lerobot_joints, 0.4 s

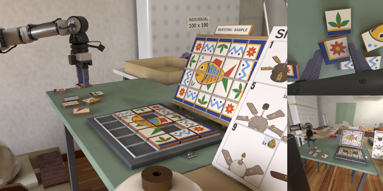R joints -70 87 84 125 -91 -97 -50, 633 55 60, 0 0 -100, -9 -100 0, 51. Torso joints 616. Base. Camera 181 -928 285, 59 77 -26, 79 -62 -4
{"j1.pos": -69.8, "j2.pos": 86.6, "j3.pos": 83.8, "j4.pos": 124.7, "j5.pos": -90.5, "j6.pos": -97.0, "j7.pos": -49.5, "grip.pos": 46, "t1.pos": 615.9, "forward.pos": 0.0, "left.pos": 0.0, "turn_left.pos": 0.0}

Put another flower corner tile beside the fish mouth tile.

{"j1.pos": -57.8, "j2.pos": 86.0, "j3.pos": 84.5, "j4.pos": 129.4, "j5.pos": -90.7, "j6.pos": -96.6, "j7.pos": -64.7, "grip.pos": 41, "t1.pos": 621.9, "forward.pos": -0.1, "left.pos": 0.0, "turn_left.pos": 0.0}
